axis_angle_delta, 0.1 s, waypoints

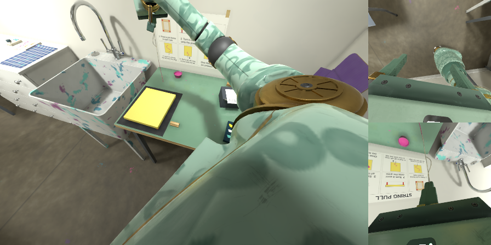R 644 -463 370, 59 -40 -70, 55 83 0, 0. L 326 378 226, 0 0 -100, 0 -100 0, 110. Base. Head -49 55. Camera 106 -54 563, 38 -43 -82, -75 -66 0

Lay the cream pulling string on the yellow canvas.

right position: -1.6 8.0 0.2; rotation: 0.52 0.42 -0.75 0.9
left position: -0.1 0.0 -0.1; rotation: -0.60 0.80 0.05 0.2
base: 0.0 -0.1 0.0
head: 0.1 0.0
